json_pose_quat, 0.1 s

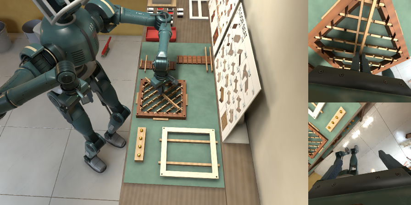R 360 -298 1188, 0 0 -100, 0 -100 0, 110. L 461 136 922, -1 0 -100, -31 -95 0, 5. Base. Camera 972 -673 2057, -35 51 -79, 84 55 -2
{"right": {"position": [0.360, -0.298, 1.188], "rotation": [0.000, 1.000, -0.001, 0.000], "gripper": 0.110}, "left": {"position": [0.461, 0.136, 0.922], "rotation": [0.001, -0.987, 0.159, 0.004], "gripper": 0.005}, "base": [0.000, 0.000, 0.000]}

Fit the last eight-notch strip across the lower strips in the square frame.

{"left": {"position": [0.462, 0.119, 0.919], "rotation": [0.003, -0.991, 0.137, 0.002], "gripper": 0.000}}
